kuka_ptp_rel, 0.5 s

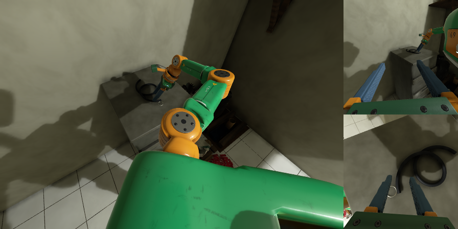R joints 100 122 -104 81 -67 63 -61, 254 -527 42, 53 10 -84, 20 -98 0, 44. L joints -13 46 27 118 133 -77 117, 315 105 208, 22 -97 -8, -98 -22 2, 80. Torso joints 821. Camera 89 -104 495, 9 -57 -82, -98 -18 1

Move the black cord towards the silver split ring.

R: PTP_REL {A1 0.82, A2 -1.34, A3 -7.19, A4 -1.25, A5 2.20, A6 -5.98, A7 -2.77}
R: GRIP(36.0)
L: PTP_REL {A1 -0.18, A2 -0.03, A3 0.03, A4 0.25, A5 -0.03, A6 0.06, A7 0.07}
